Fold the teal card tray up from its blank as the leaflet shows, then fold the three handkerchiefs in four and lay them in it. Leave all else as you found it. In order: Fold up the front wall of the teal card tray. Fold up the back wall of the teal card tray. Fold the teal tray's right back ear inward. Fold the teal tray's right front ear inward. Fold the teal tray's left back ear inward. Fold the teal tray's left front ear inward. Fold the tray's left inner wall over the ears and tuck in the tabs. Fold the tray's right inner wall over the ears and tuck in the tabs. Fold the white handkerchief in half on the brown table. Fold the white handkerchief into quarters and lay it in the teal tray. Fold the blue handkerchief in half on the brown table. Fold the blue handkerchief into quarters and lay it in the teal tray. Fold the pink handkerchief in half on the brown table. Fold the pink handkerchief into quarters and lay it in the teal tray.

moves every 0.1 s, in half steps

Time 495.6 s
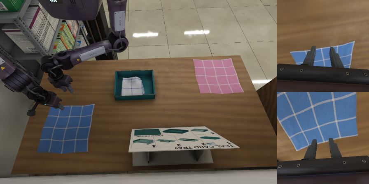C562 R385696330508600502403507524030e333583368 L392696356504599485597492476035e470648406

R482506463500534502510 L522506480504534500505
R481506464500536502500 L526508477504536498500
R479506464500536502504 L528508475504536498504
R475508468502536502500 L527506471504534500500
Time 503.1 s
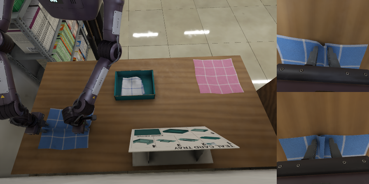C562 R359719307500600500500500600024e353607369 L418718307500600499500499400024e464633376

hold
R499502506500500500503
R499502506500500500492 L503504506502502500490
R499500506 L503504506502502500490
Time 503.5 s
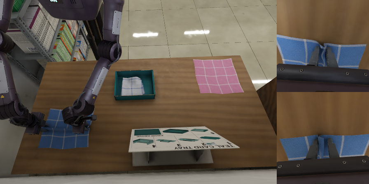C562 R359719307500600500500500600023e353608369 L418718307500600500500500400017e464633376

L502504504500500500503
R499502506500500500490 L503506506
hold
R501500508
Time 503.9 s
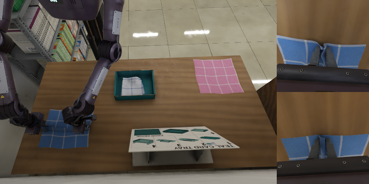C562 R359719307500600500500500600016e353608369 L418718307500600500500500400014e464633376

R501500508500500500492 L503504506502500500494
R499502508
L502506504
hold
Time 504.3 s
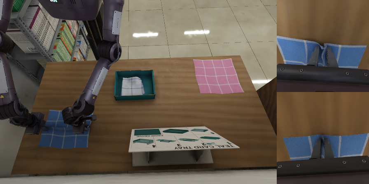C562 R359719307500600500500500600007e352607369 L418718307500600500500500400017e464633376

R501502508500500500503
L503504506
R501502508500500500495 L503504506500500500495
R499502508500500500495 L503504506500500500495
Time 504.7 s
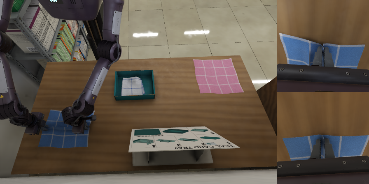C562 R359719307500600500500500600009e352607370 L418718307500600500500500400005e464633376

R499502506500500500495
R499502506500500500495
L504506504
R499502508
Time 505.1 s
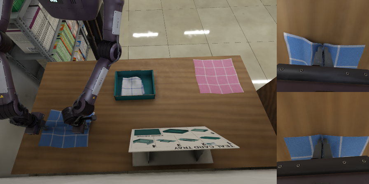C562 R359719307501600500500500600002e352607370 L418718307500600500500500400003e464633376

hold
hold
L505504506
hold
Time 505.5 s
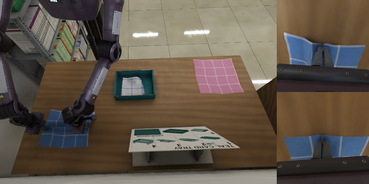C562 R359719307501600500500500600002e351607370 L418718307500600500500500400003e464633376

hold
R499500508
L505506506
hold
hold
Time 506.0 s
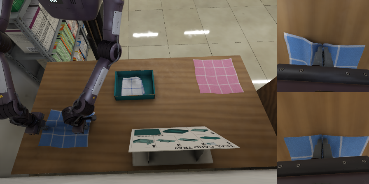C562 R359719307501600499500501600002e351607370 L418718307500600500500500400003e464633376

R499502506
hold
hold
hold
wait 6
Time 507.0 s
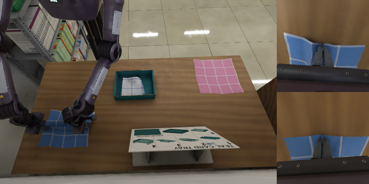C562 R359719307501600500500500600002e352607370 L418718307500600500500500400003e464633376

R499500508
hold
R499502506
hold
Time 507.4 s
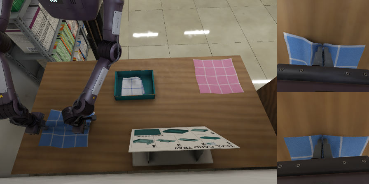C562 R359719307501600500500500600002e351607370 L418718307500600500500500400003e464633376

hold
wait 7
R499500506
hold
R499502506
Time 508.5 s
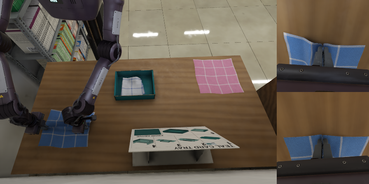C562 R359719307501600500500500600002e351607370 L418718307500600500500500400003e464633376

hold
hold
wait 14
R499486506500500502500 L505490506
R499470506 L504476504
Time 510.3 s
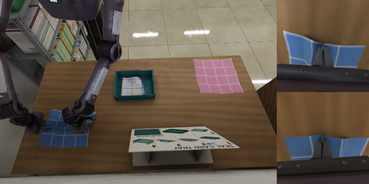C562 R359718308500600500500500600002e350607370 L418718307500600500500500400003e464633376

R498456504 L502462504500502500500
R499452506 L503454506
R501452506 L502452504
R501454506 L500456504
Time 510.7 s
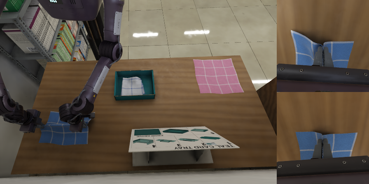C562 R359708308500600500500500600002e340601370 L418709307500600500499500400003e464635379

R500456504 L502458502
R502458504 L502458502
R507460505502502500500 L506460503
R511462507 L512462503
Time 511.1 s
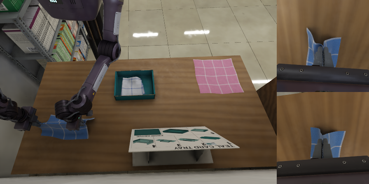C562 R359699308500600500501500600002e335596370 L419700307500600500499500400003e462636381

R519464510500502502500 L520464502500504500500
R525468512500504502500 L526468504
R531470511500506500500 L530470503500504500500
R533472513500506500500 L532472503500506500500
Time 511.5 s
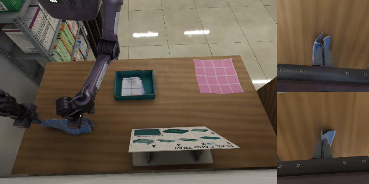C562 R364692309499600500504500600002e334593370 L424693307500600500497500400003e461637384

R533476513500504500500 L534476503500506498500
R533480513500504500500 L534480503500504498500
R531482513500504500500 L532484503500504500500
R529486511500504500500 L528486503502504500500
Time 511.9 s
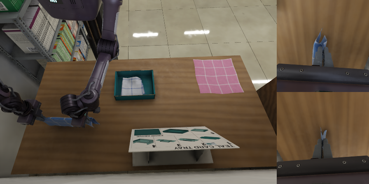C562 R372688312500600500507500600002e334592369 L431688307500600500493500400003e459638386

R521490510500504500500 L520488502500504500500
R515492507 L514492501
R507496505500502500500 L508496503
R504498504
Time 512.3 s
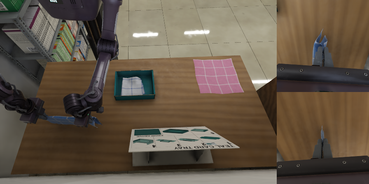C562 R375686313500600500509500600002e335592369 L434687307500600500491500400003e459639387

hold
L502498502
hold
hold
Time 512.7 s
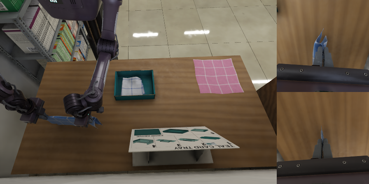C562 R375686313500600500509500600002e335592369 L434687307500600500491500400003e459639387

hold
hold
R500498502
R500500500
